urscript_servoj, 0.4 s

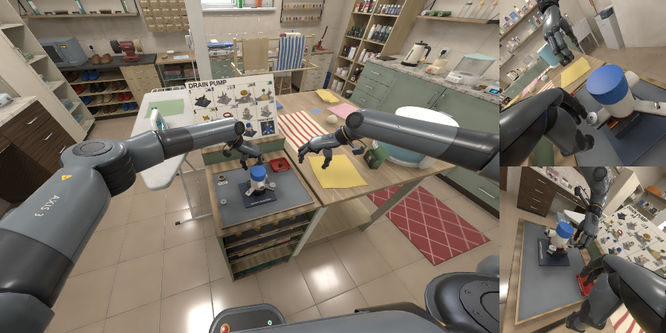R joints 57 88 -63 104 117 -48 -39, 571 -308 165, 1 1 -100, 55 84 1, 70, tips 16 3 124, 27 90 125, 6 90 125, -13 40 67. L joints 82 26 -83 64 116 -48 -43, 636 -73 101, 0 1 -100, -9 100 1, 30, tips 17 -24 124, 26 -70 125, 6 -70 124, -13 -41 66. Torso joints 704. Base. Head -6 46. Camera 131 -10 621, 70 -8 -71, -11 -99 0
servoj([0.9890, 1.5386, -1.0960, 1.8108, 2.0371, -0.8310, -0.6790]) # right
rq_move(69) # right
set_thumb([0.016, 0.003, 0.124]) # right
set_index([0.027, 0.090, 0.125]) # right
set_middle([0.006, 0.090, 0.125]) # right
set_ring([-0.013, 0.040, 0.067]) # right
servoj([1.4362, 0.4540, -1.4551, 1.1115, 2.0197, -0.8385, -0.7562]) # left
rq_move(176) # left
set_thumb([0.017, -0.024, 0.124]) # left
set_index([0.026, -0.070, 0.125]) # left
set_middle([0.006, -0.070, 0.124]) # left
set_ring([-0.013, -0.041, 0.066]) # left
set_torso([0.704])
set_base([0.000, 0.000, 0.0000])
set_head([-0.1113, 0.7944])

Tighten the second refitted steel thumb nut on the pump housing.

servoj([0.9893, 1.5416, -1.0962, 1.8164, 2.0352, -0.8290, -0.6757]) # right
rq_move(70) # right
set_thumb([0.017, 0.004, 0.124]) # right
set_index([0.028, 0.090, 0.125]) # right
servoj([1.4776, 0.5652, -1.5637, 1.3363, 1.9436, -0.6809, -0.5114]) # left
rq_move(175) # left
set_thumb([0.016, -0.024, 0.124]) # left
set_base([0.000, 0.000, 0.0004])
set_head([-0.1131, 0.7935])
